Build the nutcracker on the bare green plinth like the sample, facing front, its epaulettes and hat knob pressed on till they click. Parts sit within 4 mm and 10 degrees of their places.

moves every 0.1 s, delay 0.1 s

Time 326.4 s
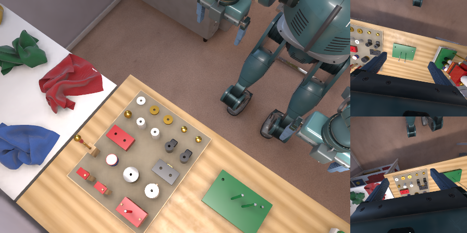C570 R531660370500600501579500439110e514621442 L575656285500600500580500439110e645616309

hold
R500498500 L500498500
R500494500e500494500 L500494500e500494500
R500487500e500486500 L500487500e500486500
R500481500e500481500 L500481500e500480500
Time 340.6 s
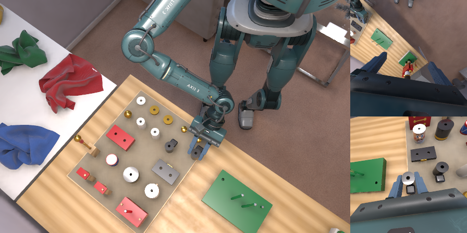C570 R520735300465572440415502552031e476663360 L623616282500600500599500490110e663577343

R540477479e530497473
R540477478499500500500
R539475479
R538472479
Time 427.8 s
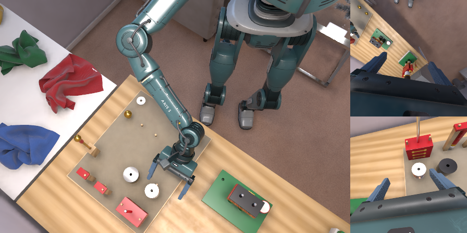C570 R491730272463572441416502555106e473662364 L624616282500600500599500490110e663577343

R463490477
R469495479500502500500
R478501483500502500500
R487505488
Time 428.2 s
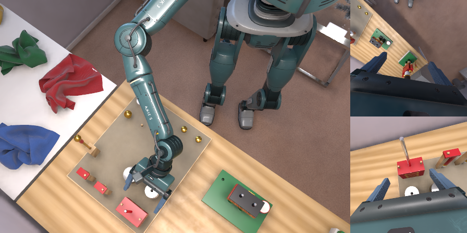C570 R474726263460572443419502559106e473658361 L624616282500600500599500490110e663577343

R494504494
R498501498
hold
hold
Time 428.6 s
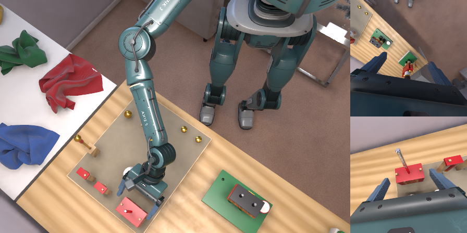C570 R470727259460572444420502560106e476659359 L624616282500600500599500490110e663577343

hold
hold
R495504493
R490509486
R491515486
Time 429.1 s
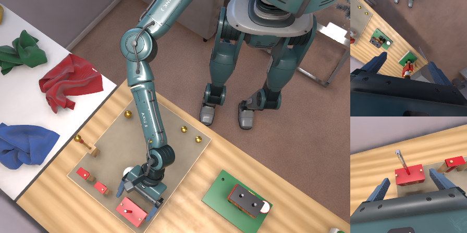C570 R469729258460572444420502560106e477659358 L624616282500600500599500490110e663577343

R494521490
R496522495
R498520498
R499515500
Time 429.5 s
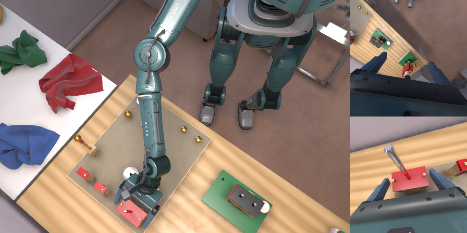C570 R466737254460572444420502560106e485663353 L624616282500600500599500490110e663577343

R500510500
R500505500
hold
R500500500
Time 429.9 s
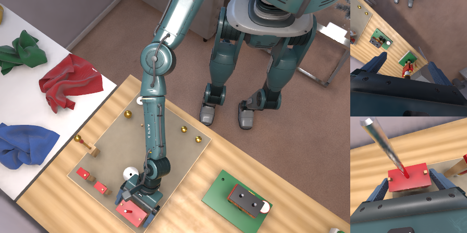C570 R466741254460572444420502560106e489665351 L624616282500600500599500490110e663577343

R500500500500501500473
hold
hold
hold
hold
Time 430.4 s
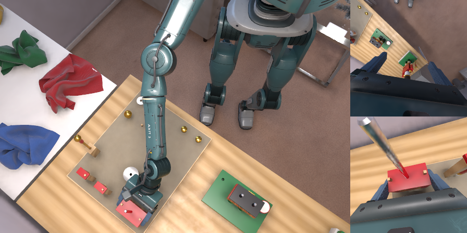C570 R466741254459572444421502561090e490666351 L624616282500600500599500490110e663577343

hold
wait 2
R501491500
R502481501
R505474505e475485509
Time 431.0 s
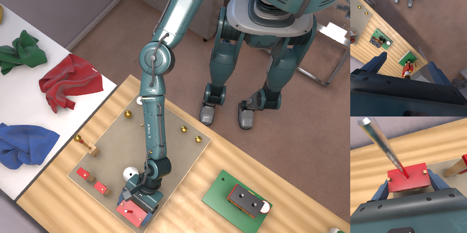C570 R467739254459572444420502561090e489665352 L624616282500600500599500490110e663577343

R512472510
R521471515
R529469518
R535470521
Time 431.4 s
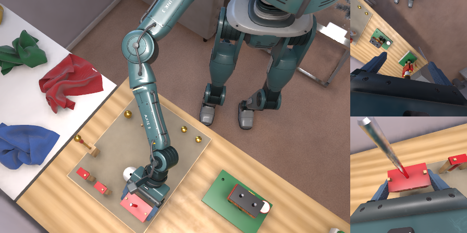C570 R473727259459572444420502560090e478659356 L623616282500600500599500490110e663577343

R538472522
R541474521
R542476520
R544478519
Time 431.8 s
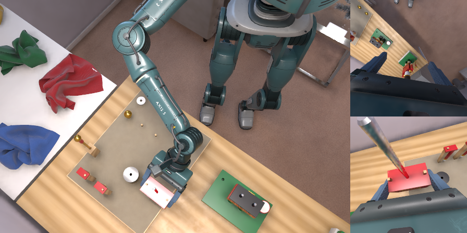C570 R490715268459572444420502560090e472656360 L624616282500600500599500490110e663577343

R546479518
R547480517
R548482516
R549483515e520500482
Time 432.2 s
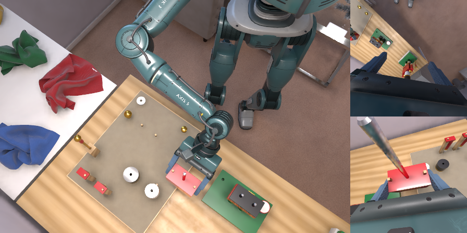C570 R509706276459572444420502560090e475655357 L624616282500600500599500490110e663577343

R550484513e524500480
R550486511e528501479
R550487509
R551488507
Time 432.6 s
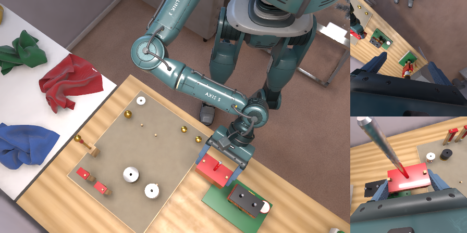C570 R531699281459572444420502560090e485656349 L624616282500600500599500490110e663577343

R551489505
R550490502
R548491498
R542492493
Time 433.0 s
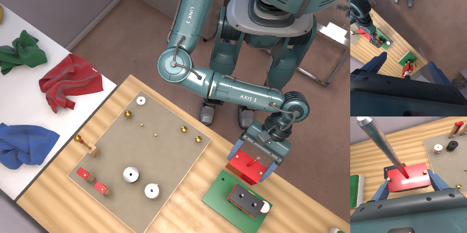C570 R552695283459572445420501560090e501657341 L624616282501600500599500490110e663577343

R533494489
R518496487
R506496487
R500497491
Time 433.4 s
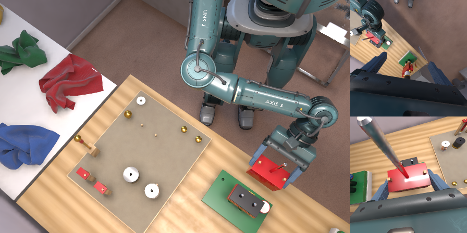C570 R564693278459573445420501560090e515655336 L624616282500600500599500490110e663577343

hold
hold
R500500500499500500500
hold
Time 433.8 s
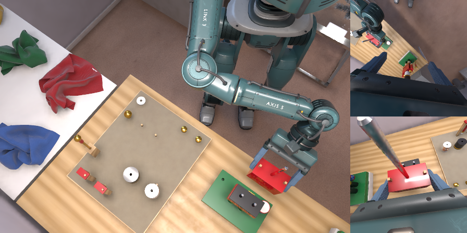C570 R564693277459573444420502560090e516654336 L624616282500600500599500490110e663577343

hold
R494499493
R488499485
R485499481
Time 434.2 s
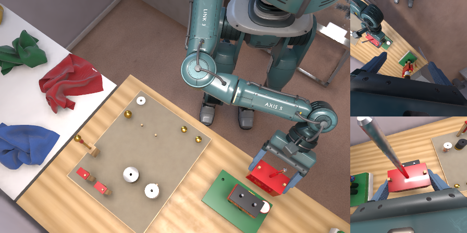C570 R562693274459572444420502560090e516654336 L624616282500600500599500490110e663577343

R485500480
R484500480
R484500481
R488501485
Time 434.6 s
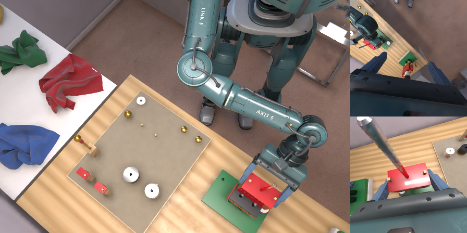C570 R555693266459572444420502560090e513653336 L624616282500600500599500490110e663577343

R493502490
R497504495
R499505498
R500505501
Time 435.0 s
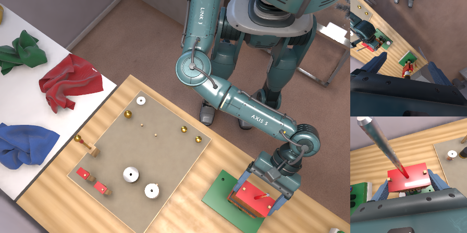C570 R552695262460572444420502560090e512653336 L624616282500600500599500490110e663577343

R500505501
hold
hold
hold
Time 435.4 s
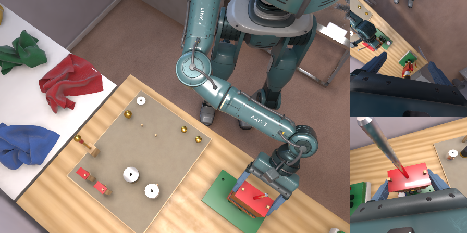C570 R552697262460572444420502560090e513654336 L624616282500600500599500490110e663577343

R501505500
R501510500
R500511501
R500507501
R500504500
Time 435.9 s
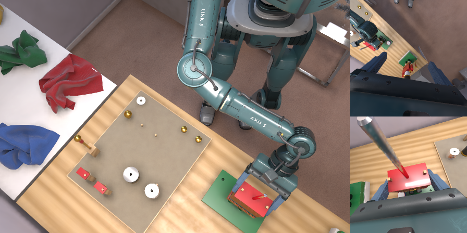C570 R553700262460572444420502560090e513655337 L624616282500600500599500490110e663577343

R500502500500500500510
R500501500500500500506
hold
hold
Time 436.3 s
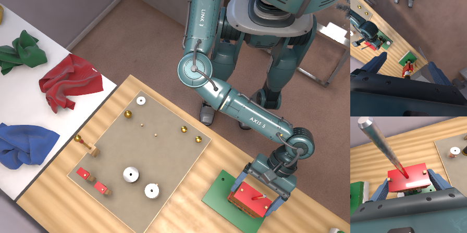C570 R553701262460572444420502560096e513656337 L624616282500600500599500490110e663577343

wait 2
R504492506
R509484513
R512477518
R512475520
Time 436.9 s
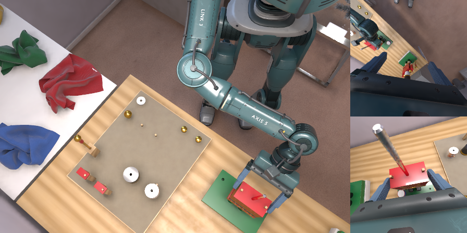C570 R555698265460572444420502560096e513655337 L624616282500600500599500490110e663577343

R506476520
R499480519500500500497
R489484517
R479487515500500500494
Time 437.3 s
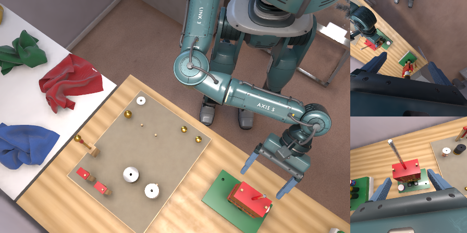C570 R557688273460572443420502560093e511652336 L624616282500600500599500490110e663577343

R468491512
R459496510501501500491
R451501508
R448504506500500501489
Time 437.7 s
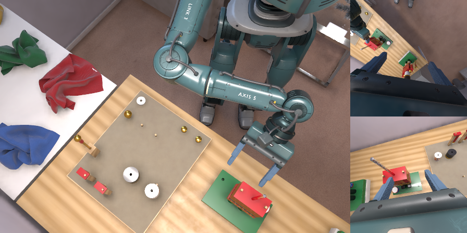C570 R544684279460572444420502560078e497651340 L624616282500600500599500490110e663577343

R446507504
R446509502500500500487
R446510501
R446511500
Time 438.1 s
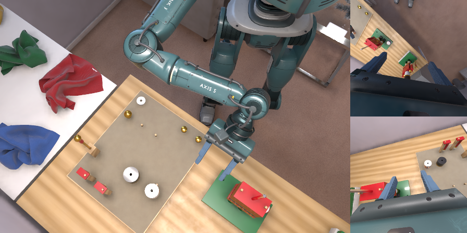C570 R521686280459572443420502560059e479651351 L624616282500600500599500490110e663577343

R447513499
R447513498e475492527
R447514498
R447515498
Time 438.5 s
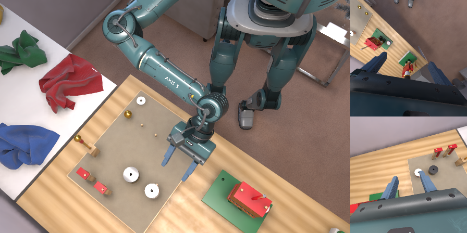C570 R498692280459572443420502560056e466649364 L624616282500600500599500490110e663577343

R448516497
R449517496
R449519496
R450521496
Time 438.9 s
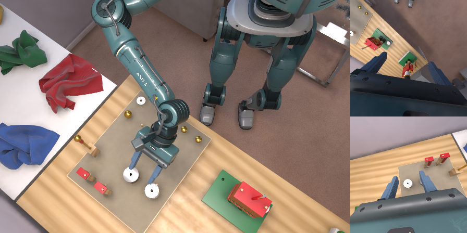C570 R475699278459572443420502560056e460647374 L624616282500600500599500490110e663577343

R451523495
R453525494
R460526494
R469527494
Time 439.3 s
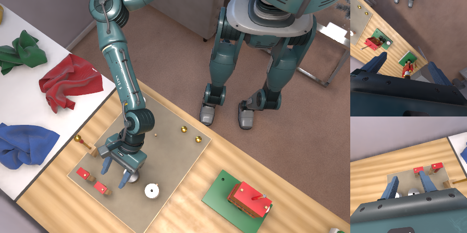C570 R454709276459571443420503560056e458648378 L624616282500600500599500490110e663577343

R480523494
R489518496
R496510498
hold
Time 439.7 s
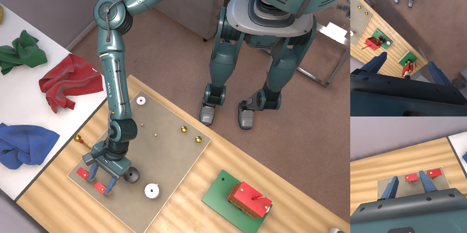C570 R444719274459572443420503560056e460652376 L624616282500600500599500490110e663577343

hold
R500500500501500500500
hold
hold
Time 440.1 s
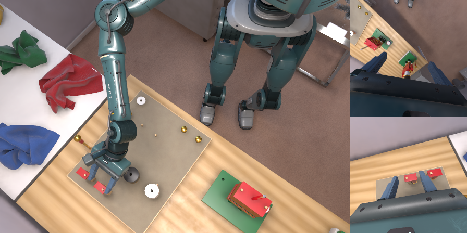C570 R444720274459572443420502560056e461652375 L624616282500600500599500490110e663577343

R497505496499500500500
R494510492
R495514494
R498514497
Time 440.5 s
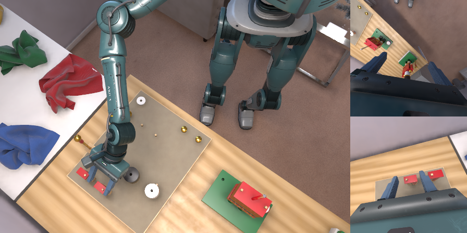C570 R442722272459571443420503560056e462654373 L624616282500600500599500490110e663577343

R500511500499500500500
R500508500
R499504500
hold
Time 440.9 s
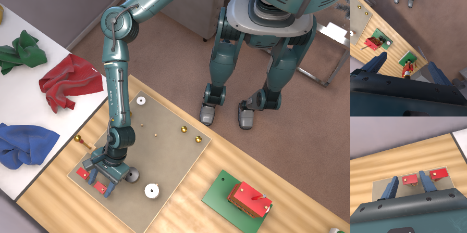C570 R442727272459571442420503560056e464656372 L624616282500600500599500490110e663577343

hold
R501500500500500500473
hold
hold
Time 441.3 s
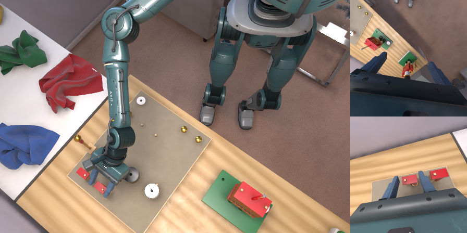C570 R442727272459571442420503560048e464656372 L624616282500600500599500490110e663577343

hold
hold
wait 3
R500491500
R499481500
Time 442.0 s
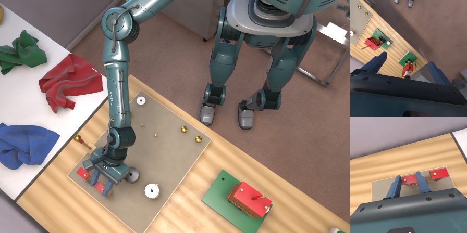C570 R442727272459571442420503560039e464656372 L624616282500600500599500490110e663577343

R497474501
R496471503
R496466504
R498462503
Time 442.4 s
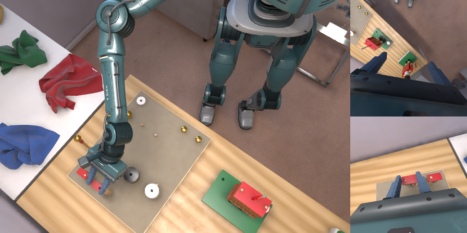C570 R441717272459571442420503560039e461652375 L624616282500600500599500490110e663577343

R505465502
R512472501
R520479499
R528484498e500493497
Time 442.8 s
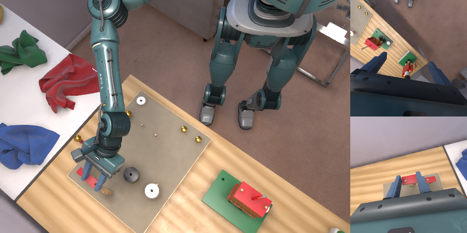C570 R443702273460571442420503560039e458646378 L624616282500600500599500490110e663577343

R537488498
R545491499
R552495500
R554497500
